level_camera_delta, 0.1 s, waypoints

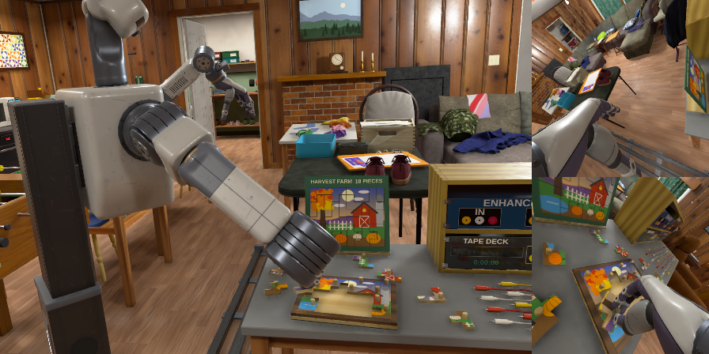R 73 543 1017, 2 100 0, 96 -1 29, 3, tips 14 36 124, 24 55 126, 6 54 125, -10 42 60, -22 40 54. L -106 164 1527, 0 100 0, -82 0 -58, 96, tips 15 12 123, 21 -106 124, 4 -106 125, -13 -107 122, -28 -104 102. Base. Camera 611, -1 25 97, 100 6 0

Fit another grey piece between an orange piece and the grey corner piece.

R519500510500535499497t501505498i499497499m500498499r500500500l501500501 L500500500 B500500500
